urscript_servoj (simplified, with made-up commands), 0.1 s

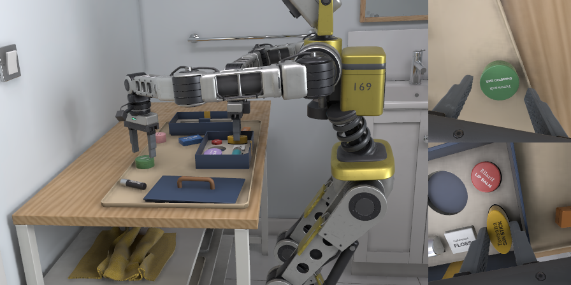R joints 78 42 -89 128 -102 90 -100, 318 -121 45, 0 0 -100, 11 -99 0, 29. L joints 87 13 -93 57 -91 85 -75, 566 86 54, 0 0 -100, 87 -49 0, 72. Torso joints 353. Base. Camera -18 1411 534, 25 -92 -31, -97 -25 -5
right: servoj([1.3569, 0.7368, -1.5502, 2.2427, -1.7720, 1.5733, -1.7471])
right: rq_move(188)
left: servoj([1.5123, 0.2264, -1.6269, 0.9872, -1.5832, 1.4819, -1.3169])
left: rq_move(88)
set_torso([0.353])
set_base([0.000, 0.000, 0.0000])

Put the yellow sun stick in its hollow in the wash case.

right: servoj([1.3385, 0.7359, -1.5648, 2.2357, -1.7992, 1.5598, -1.7504])
right: rq_move(197)
left: servoj([1.4937, 0.2221, -1.6332, 0.9779, -1.5922, 1.4638, -1.3209])
set_base([0.000, 0.000, 0.0003])
